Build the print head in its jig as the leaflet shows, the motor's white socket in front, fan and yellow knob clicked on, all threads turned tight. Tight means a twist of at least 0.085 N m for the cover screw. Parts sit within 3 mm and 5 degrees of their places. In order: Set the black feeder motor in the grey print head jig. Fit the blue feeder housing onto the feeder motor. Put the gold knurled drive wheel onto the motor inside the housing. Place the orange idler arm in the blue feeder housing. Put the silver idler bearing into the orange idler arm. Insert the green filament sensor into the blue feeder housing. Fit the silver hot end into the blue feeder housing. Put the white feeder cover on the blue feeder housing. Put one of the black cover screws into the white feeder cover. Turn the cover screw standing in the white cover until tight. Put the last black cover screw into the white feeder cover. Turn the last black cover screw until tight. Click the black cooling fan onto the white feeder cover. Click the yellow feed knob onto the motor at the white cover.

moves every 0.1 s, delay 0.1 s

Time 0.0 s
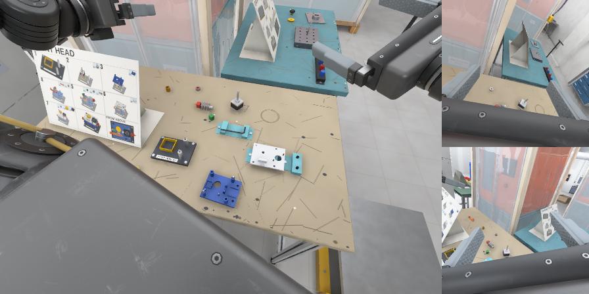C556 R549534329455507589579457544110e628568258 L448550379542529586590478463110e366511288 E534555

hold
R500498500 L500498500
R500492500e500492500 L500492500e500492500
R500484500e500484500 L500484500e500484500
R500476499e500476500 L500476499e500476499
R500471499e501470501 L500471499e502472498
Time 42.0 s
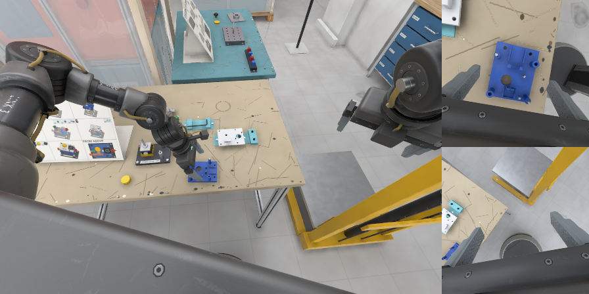C556 R578581308530591528580492441110e604483272 L481666339537593500502500400110e405565336 E514555

L499526501
L499525500
L499520500
L500513500
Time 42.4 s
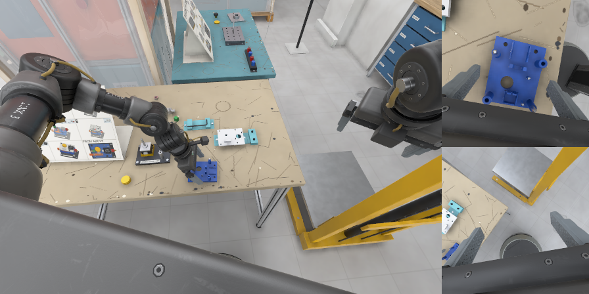C556 R578581308530591528580492441110e604483272 L481674339537593500502499400110e407570336 E514555

hold
L500501500
hold
L500500500501500500460
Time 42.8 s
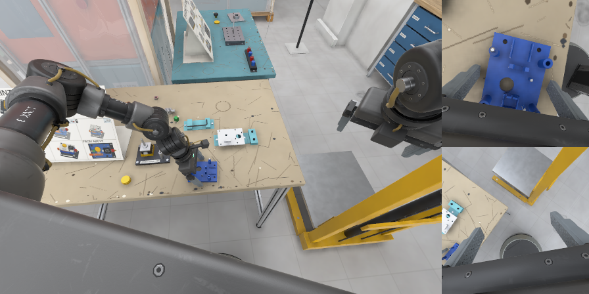C556 R578581308530591528580492441110e604483272 L481677339537593500502499400110e407572335 E514555

L500500500500500500460
L500500500500500500460
L500499500500500500460
L500499500500500500490
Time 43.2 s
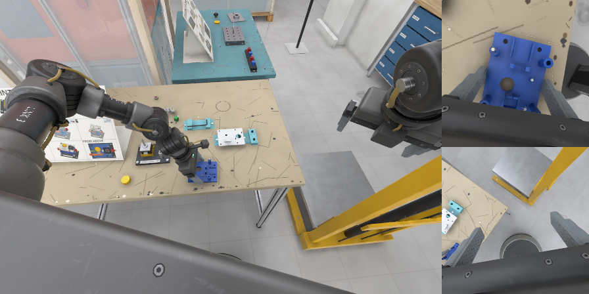C556 R578581308530591528580492441110e604483272 L481677339537593500502500400090e407572335 E514555

L500499500500500500490
L500499500500500500490
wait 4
L500494500
L500486500
L500472500
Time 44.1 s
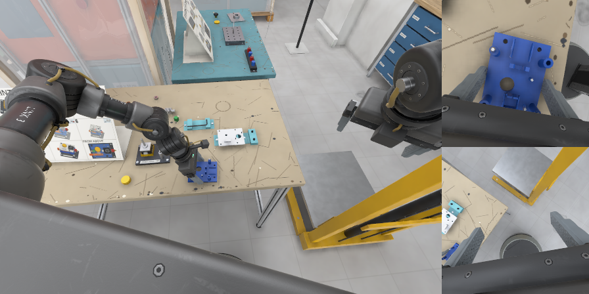C556 R578581308530591528580492441110e604483272 L481676339537593500502500400090e407571335 E514555

L500459500
L501447500e491462503
L501440500e491457502
L500436499e491454500
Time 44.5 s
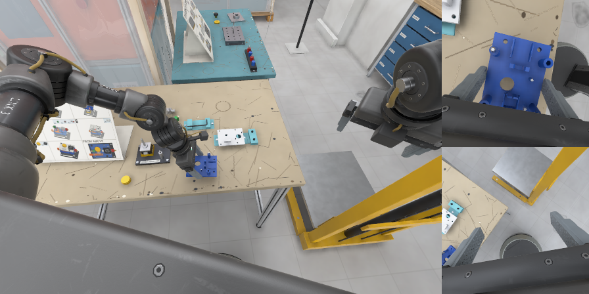C556 R578581308530591528580492441110e604483272 L481663339537593501502500400090e404563336 E514555

L500435499e490455497
L500436499e492454496
L501435500
L501436500
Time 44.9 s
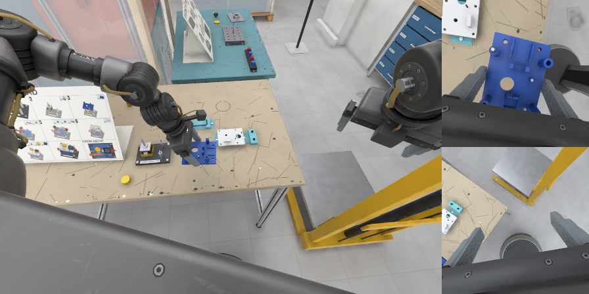C556 R578582308530591528580492440110e604483273 L481637339537593501502500400090e400542335 E514555

L500437500
L500436500
L500435500e494458485
L501436499e495459484
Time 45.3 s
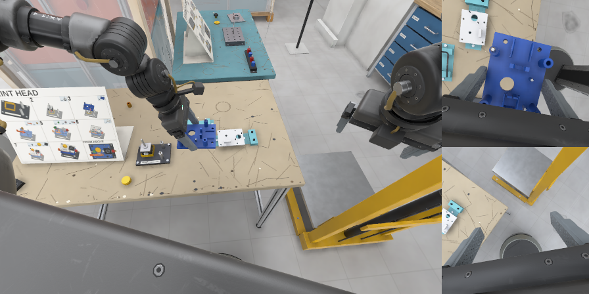C556 R578582308530591528580492441110e604484273 L481613339537593501502500400090e397527330 E514555

L501441499e496463484
L501451500e496471487
L500465500e498480490
L500481500e498490495
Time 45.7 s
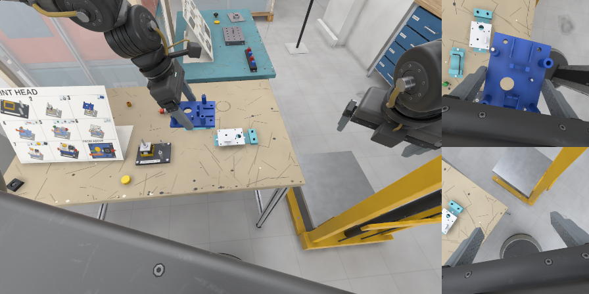C556 R578581308530591528580492441110e604483272 L481592339537593501502500400090e396514325 E514555

Le499496498
hold
hold
hold
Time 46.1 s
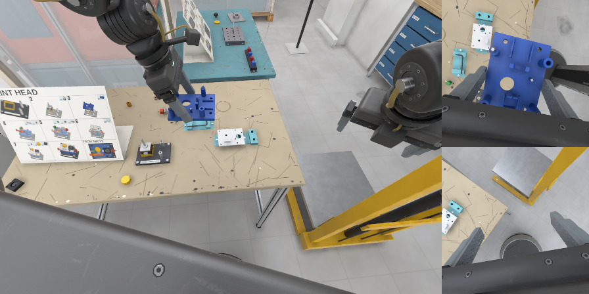C556 R578581308530591528580492441110e604483272 L481589339537593500502500400090e396513324 E514555

B500500502
B498500508
B496500518
B495500529
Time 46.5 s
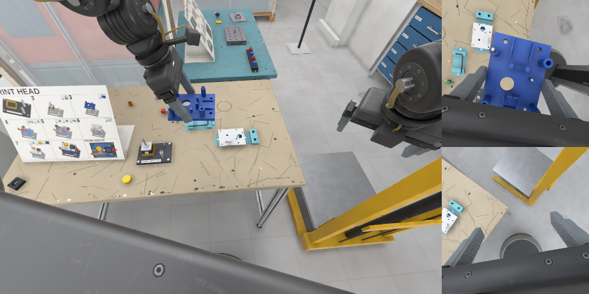C556 R578581308530591528580492441110e604483272 L481589339536593500502500400090e396513325 E514555

R497499499 L497499499500500499500 B494500539
L497499499 B491500548
B489499556
B488499563
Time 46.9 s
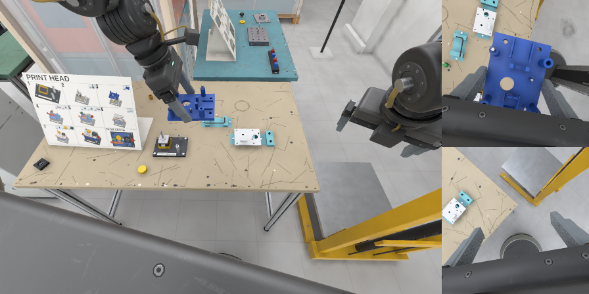C556 R578581308530591528580492441110e604483272 L481589339537593500502499400090e395514324 E514555

L499498498 B488499569
R500499499 B487499574
R500500500 B485499580
B485499582
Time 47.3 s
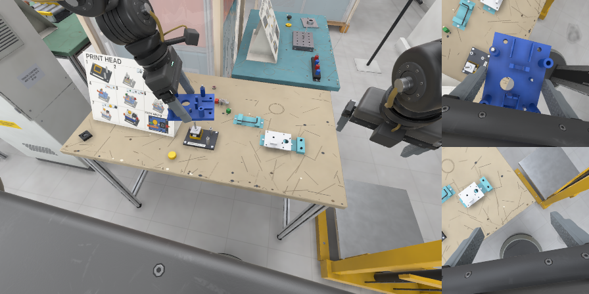C556 R578581308530591528580492441110e603483272 L481589339537593500502500400090e395514324 E514555

B484499585
B484499587
B484499587
B485499585
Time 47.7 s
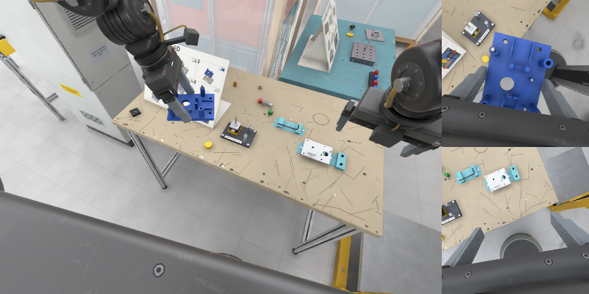C556 R578581308530591528580492441110e604483273 L481589339537593500502500400090e395514324 E514555

B485499584
B485499579
B486499574
B487499568
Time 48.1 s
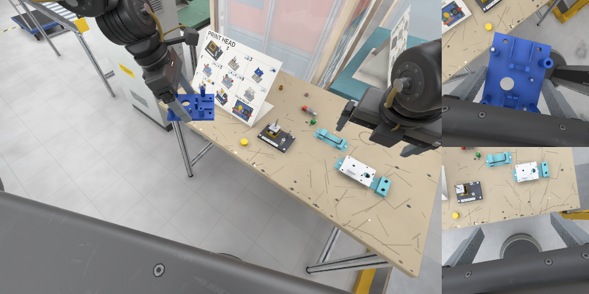C556 R578581308530591528580492441110e604483272 L481589339537593500502500400090e395514324 E514555

B489499562
B490499555
B491499547
R502500500 B493499538
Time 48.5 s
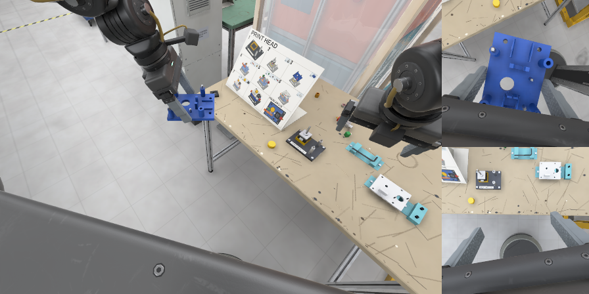C556 R578581308530591528580492440110e605483271 L481589339537593500502500400090e397514327 E514555

L502499500 B495500527
R502500499 B497500518
hold
L502499500 B503500502
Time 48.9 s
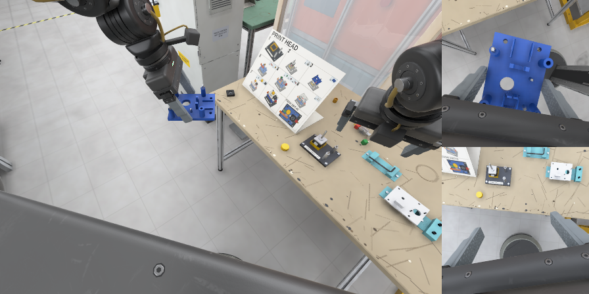C556 R578581308530591528580492441110e604483273 L481589339537593500502500400090e396514325 E514555

B511500499
R501500500 B521500500
B530500501
B538500501
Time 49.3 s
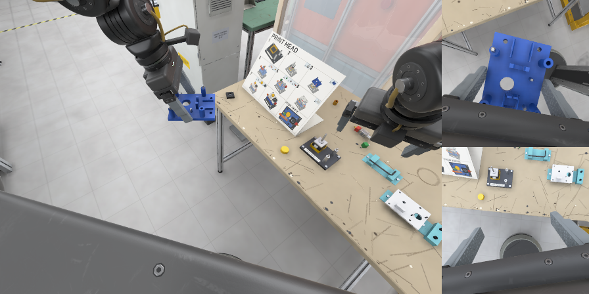C556 R578581308530591529580492441110e604483272 L481588340537593501502500400090e395514325 E514555

B546500501
B553500501
B560500501
B565500501
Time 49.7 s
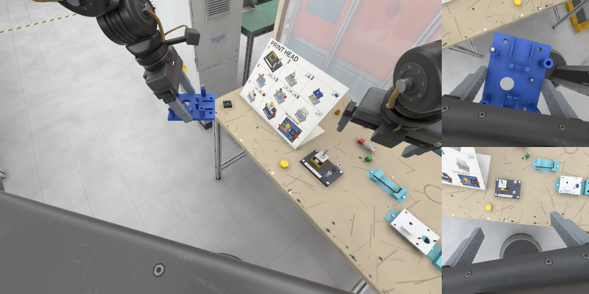C556 R578581308530591528580492441110e604483273 L481588339537593500502500400090e395514325 E514555

B569500501
B572500501
B574500500
B575500500
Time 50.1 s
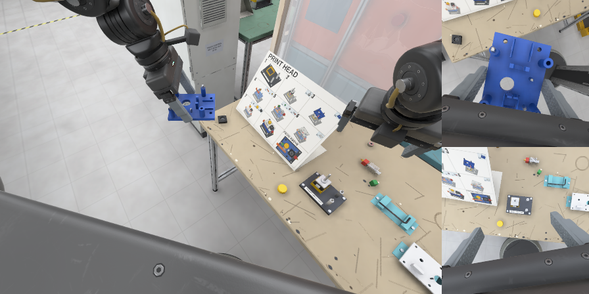C556 R578581308530591528580492441110e603483269 L481589339537593500502500400090e395514321 E514555

B573500501
B572500501
B570500501
B565500500
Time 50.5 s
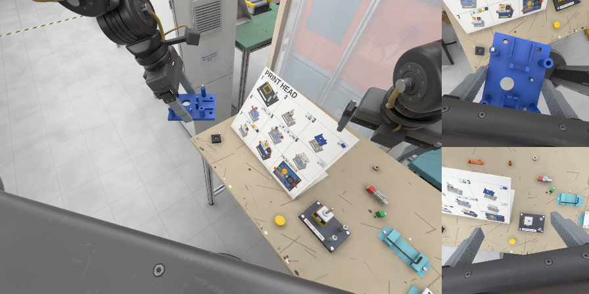C556 R578581308530591528580492441110e603483269 L481589339537593500502500400090e394514321 E514555

B560500500
B554500500
B547500501
B540500501
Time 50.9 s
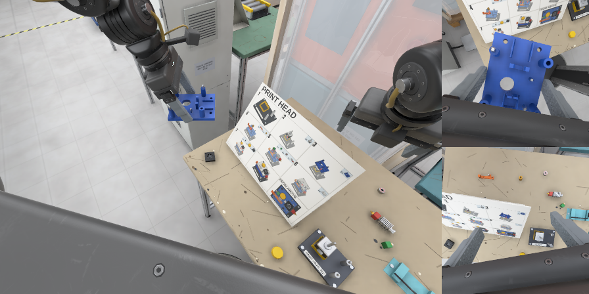C556 R578581308530591528580492441110e604483271 L481589339537593500502499400090e395514324 E514555

B531500500
B522500500
B512500500
B504500498
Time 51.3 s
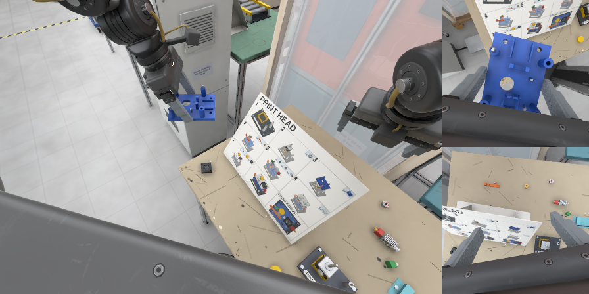C556 R578581308530591528580492441110e604483271 L481589339537593500502499400090e395514323 E514555

B500500491
B499500480
B500500469
R503501501 L503500501 B500500458
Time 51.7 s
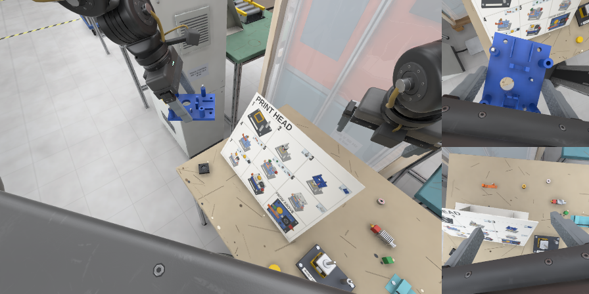C556 R578581308531591528580492440110e605483273 L481588339537593500502500400090e396514325 E514555

L504500502 B500500449
B500500440
B500500433
R501499497 B500500427
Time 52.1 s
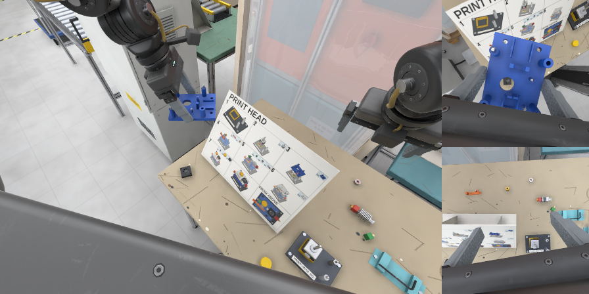C556 R578581308530591528580492441110e604483272 L481589339537593500502499400090e396514324 E514555

B499500421
R501500499 L501499499500501500500 B500500418
L501499500 B500500415
B500500415
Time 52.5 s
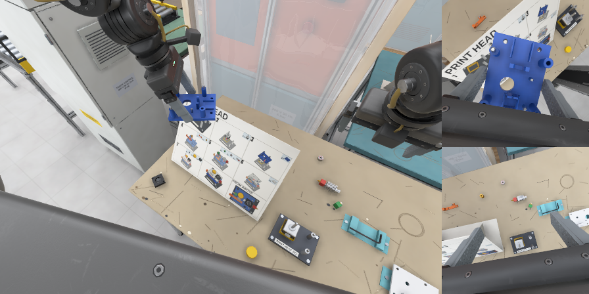C556 R578581308530591528580492441110e605483272 L482589339537593500501499400090e396514325 E514555

B500500415
B500500418
B500500423
B500500428
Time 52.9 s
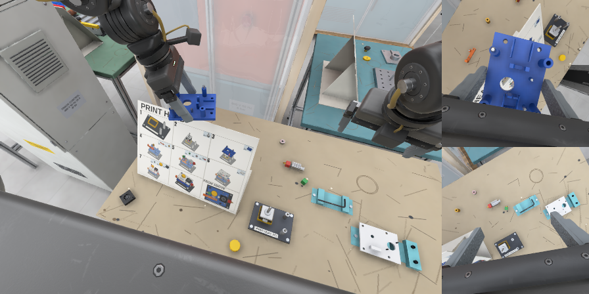C556 R578581308530591528580492441110e603483275 L481589339537593500501499400090e393514322 E514555

B500500433
B500500442
B500500450
L499499499 B500500461
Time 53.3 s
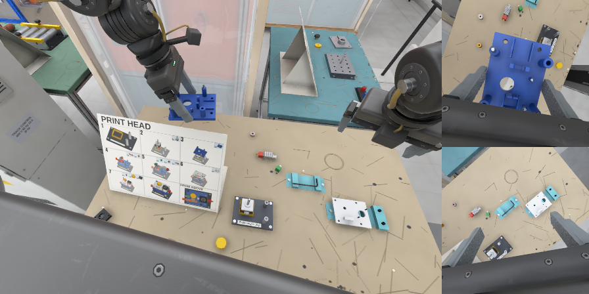C556 R578581308530591528580492441110e603483274 L481589339537593500501499400090e394514323 E514555

B500500471
R498499500 L498499499 B500500482
hold
R498500501 L497499500500499500500
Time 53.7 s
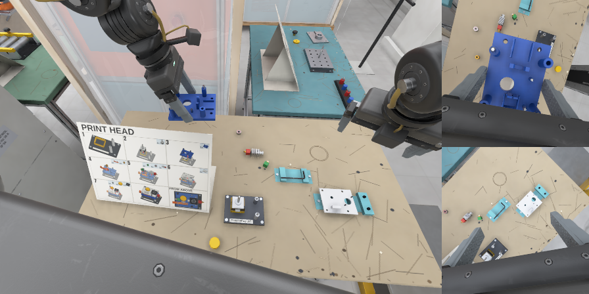C556 R578581308530591528580492441110e604483272 L481589339537593500501500400090e395514325 E514555

hold
hold
hold
hold
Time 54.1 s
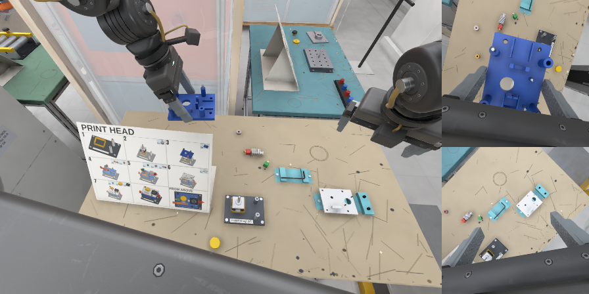C556 R578581308530591528580492441110e604483272 L481589339537593500502499400090e396514325 E514555

L506500493
L513504486500501500500
L523518476
L532532468500502500500
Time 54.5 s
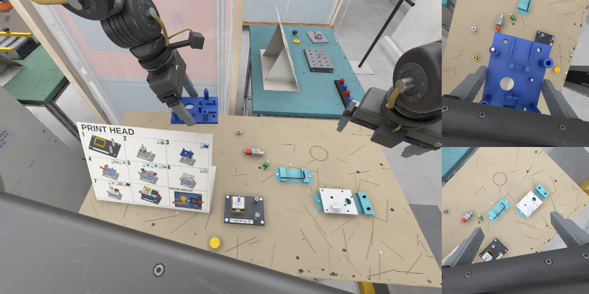C556 R578581308530591528580492441110e604483272 L484590336537593500501500400090e397513325 E514555

L537542463500502500500
L538543462500502500500e552518525
L537543462500502500500e557521523
L536543461500502499500e562523519
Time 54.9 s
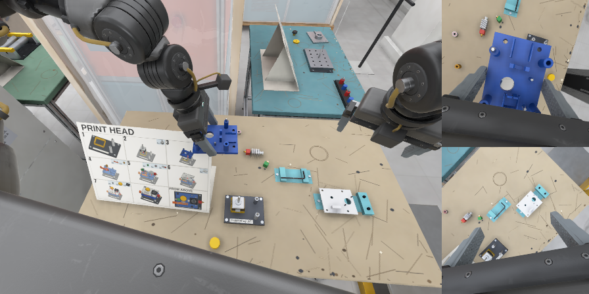C556 R578582308530591528580492441110e604483272 L499608321536593499499500400090e419521336 E514555

L536543461500502499500e565530516
L536543462500502500500e566535513
L533544466500502500500e562540508
L527545473500502500500e549542504
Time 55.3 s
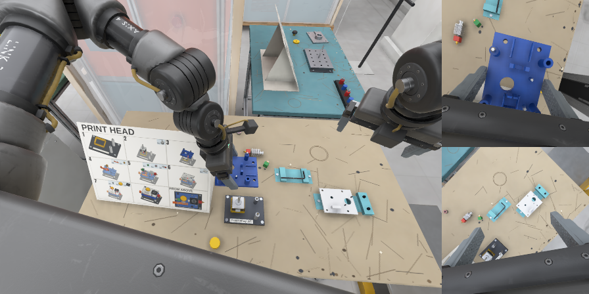C556 R578581308530591528580492440110e604483273 L513625307536593498496500400090e443534342 E514555

L518546480e535544502
Re500500500 L511545488e521544501
L504542494e509541500
L500540498e500540499
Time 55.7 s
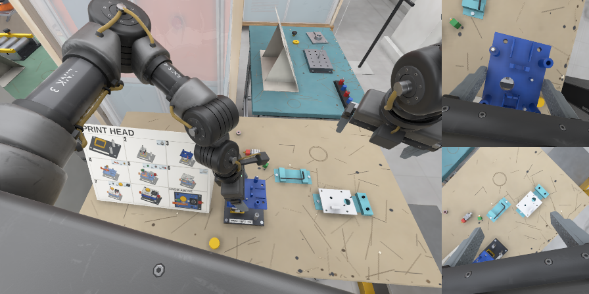C556 R578582308530591528580492441110e604483273 L519642301536593498495500400090e453550342 E514555

L499537500e495537499
L500536501e494535498
L500534500e495532497
L499528500e496526496
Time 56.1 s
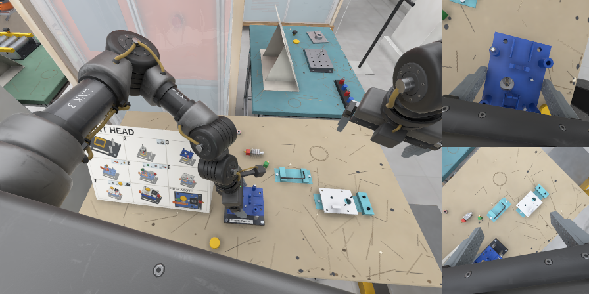C556 R578581308530591528580492441110e604483272 L519656301536593498495500400090e452564341 E514555

L499517500
hold
hold
hold
L499500499
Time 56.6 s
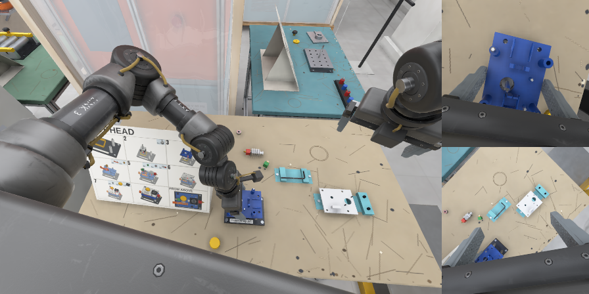C556 R578581308530591528580492441110e604483272 L519661301536593498495500400090e452568341 E514555

L499502499
L499504499
L499505500
L499506500
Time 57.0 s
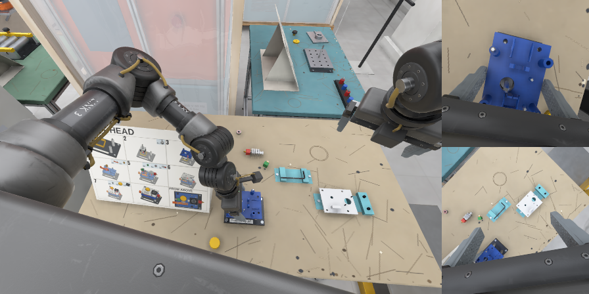C556 R578581308530591528580492441110e604483272 L518662301536593498495500400090e451569341 E514555

L500506500
L500506500
L500505500
hold
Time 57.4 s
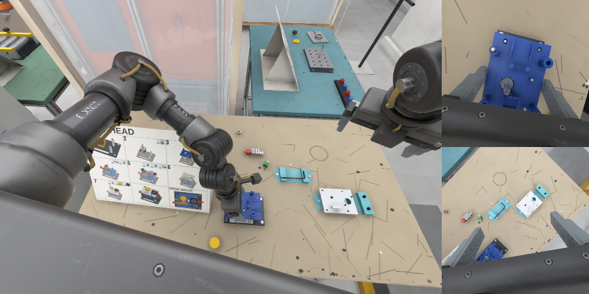C556 R578581308530591528580492441110e604483272 L518665301536593498495500400090e451572340 E514555

hold
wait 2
L500501500500500500512
hold
hold
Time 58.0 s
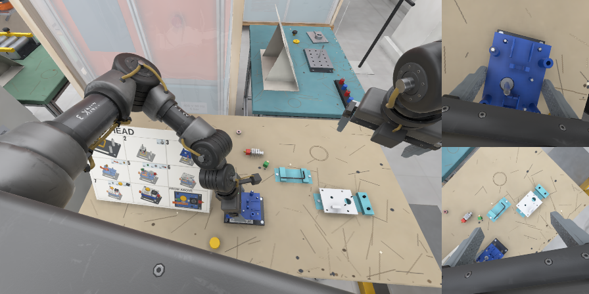C556 R578581308530591528580492441110e604483272 L518665301536593498495500400090e450572340 E514555

hold
hold
hold
L500494499
L500486499
